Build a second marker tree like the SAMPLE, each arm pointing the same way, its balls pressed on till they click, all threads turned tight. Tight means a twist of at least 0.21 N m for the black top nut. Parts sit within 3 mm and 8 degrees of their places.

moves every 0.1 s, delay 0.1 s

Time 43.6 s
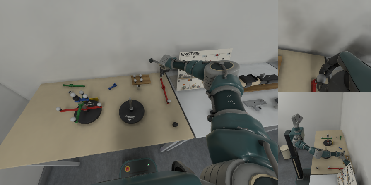C552 R549641409500600500540500592016t516530624i524562625m507560626r490543556l478542551e573561315 E492552

R501502498
R502505498500500501500
R503507498
R503507498
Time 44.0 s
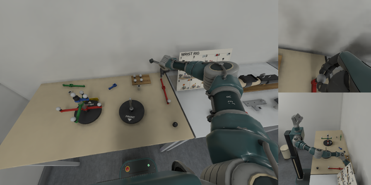C552 R550642408500600500540500592016t516530624i524562625m507560626r490543556l478542551e573562315 E492552

R501505499
R500502499
hold
R499500498
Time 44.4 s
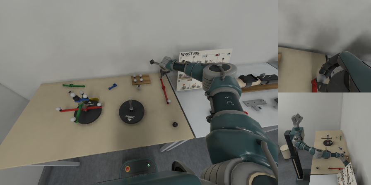C552 R551644409499600500540501592016t516530624i524562625m507560626r490543556l478542551e573564315 E492552

hold
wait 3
R499500498
R499502498
R499503498
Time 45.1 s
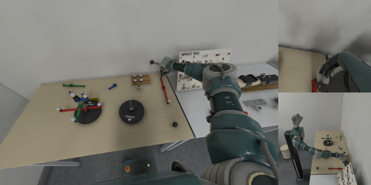C552 R551645408499600500540500592016t516530624i524562625m507560626r490543556l478542551e573564315 E492552

R499503498
R499503498
hold
R499501499
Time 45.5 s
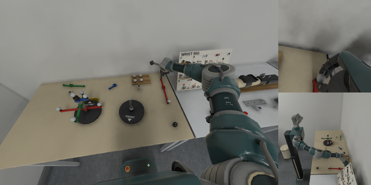C552 R551646408499600500540501592016t516530624i524562625m507560626r490543556l478542551e572565315 E492552

R499499499
Rt501528489i498486495
hold
hold
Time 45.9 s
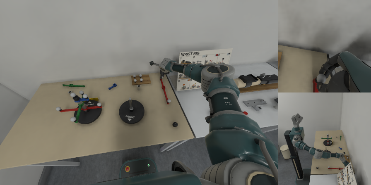C552 R550647408499600500540501592016t516530624i524562625m507560626r490543556l478542551e572565315 E492552

R499501498
R499504498
R499506498
R499508498
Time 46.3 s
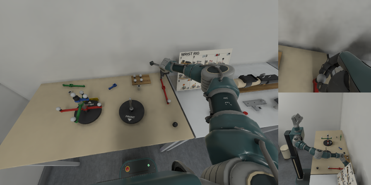C552 R551647409499600500540500592016t515530624i524562625m507560626r490543556l478542551e572565316 E492552

R499509498500500500500
R499511498
R499513498
R499500500500500500500
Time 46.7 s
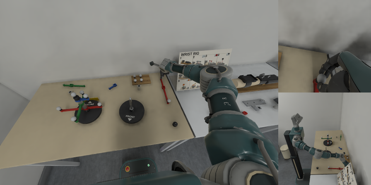C552 R551647410499600501540500592016t515529624i524561625m507560625r490543556l478542551e571566317 E492552

R499499499
hold
hold
Rt503528489m499486493
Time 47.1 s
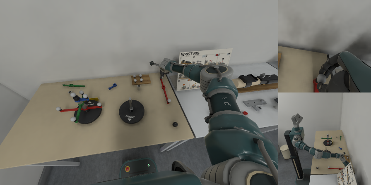C552 R551647409499600501540500592016t515529624i524561625m507560625r490543556l478542551e572566316 E492552

R499500497
R499500496
R499499496499500500500
hold
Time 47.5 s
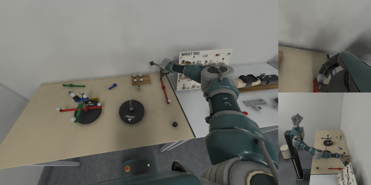C552 R550647409499600501540500592016t515530624i524562625m507560626r490543556l478542551e572566315 E492552

R499498498
hold
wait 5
R500498498
hold
